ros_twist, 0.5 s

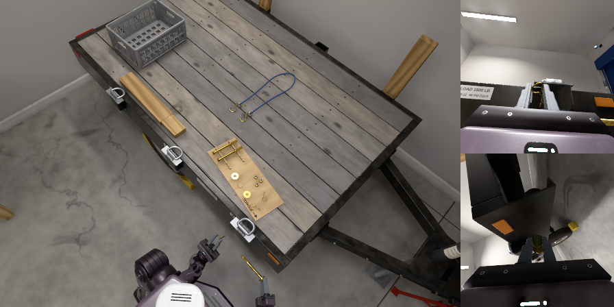R 406 -89 639, 65 72 -24, -37 2 -93, 18. L 373 206 684, 67 0 74, 0 -100 0, 23. Base. Camera 116 -71 2246, 35 33 -88, 73 -68 4

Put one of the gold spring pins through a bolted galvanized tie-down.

right_twist: {linear: {x: 0.109, y: 0.026, z: -0.002}, angular: {x: 0.01, y: 0.05, z: 0.03}}
right_gripper: {position: 0.000}
left_twist: {linear: {x: 0.088, y: -0.005, z: -0.018}, angular: {x: 0.01, y: 0.01, z: 0.02}}
left_gripper: {position: 0.000}
cmd_vel: {linear: {x: 0.000, y: 0.000}, angular: {z: 0.000}}
